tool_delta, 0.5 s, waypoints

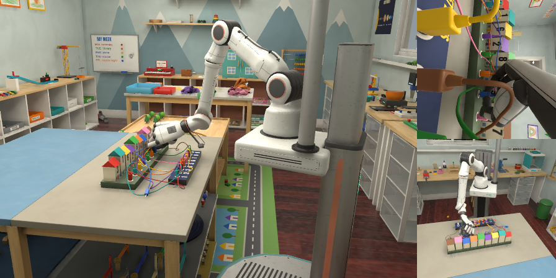R -262 533 1652, -57 63 53, -75 -13 -65, 0, tips 22 53 153, 26 80 156, 9 63 90, -14 60 80, -31 59 73. Base. Camera 1338, 0 28 96, 100 -2 0

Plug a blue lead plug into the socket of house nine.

R512498510501500501500t506528484i505473482m500501499r500501500l501500500 B500500500
